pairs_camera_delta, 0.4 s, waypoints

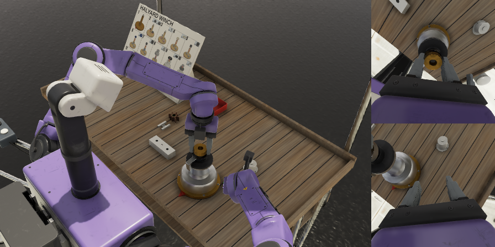R 161 196 1237, 6 16 98, 99 8 -7, 63. L 47 78 1274, -1 75 66, 99 12 -12, 43. Base. Camera 1070, 1 -75 -66

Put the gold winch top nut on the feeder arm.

R: position x=+0 y=+0 z=+0 | L: position x=+0 y=+3 z=+4 grip=-10 | base forward=+0 left=+0 turn_left=+0.0
